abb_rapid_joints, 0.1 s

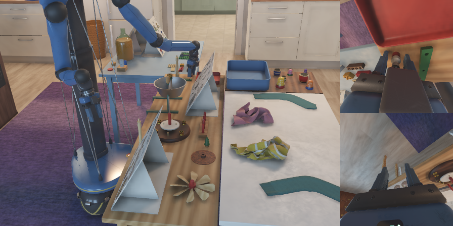R joints 13 -16 127 4 -94 -12, 386 -269 138, 30 0 -95, -1 100 0, 46. L joints 73 30 49 -7 -83 -60, 201 707 20, -14 -3 -99, 21 -98 0, 44. Torso joints 702. Base. Camera 1773 -1136 999, -62 63 -47, 73 69 -4
T_ROB_R: MoveAbsJ [12.6,-16.0,127.0,3.8,-94.1,-12.0], vmax, fine, tool0;
T_ROB_R: g_MoveTo 46.1;
T_ROB_L: MoveAbsJ [73.0,30.4,48.8,-7.3,-83.3,-59.6], vmax, fine, tool0;
T_ROB_L: g_MoveTo 44.2;
Set_torso [701.6];
Set_base [0.0,0.0,0.0];

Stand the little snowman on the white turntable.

T_ROB_L: MoveAbsJ [73.0,30.4,48.9,-7.3,-83.4,-59.6], vmax, fine, tool0;
T_ROB_L: g_MoveTo 18.2;
Set_base [0.1,0.2,0.0];
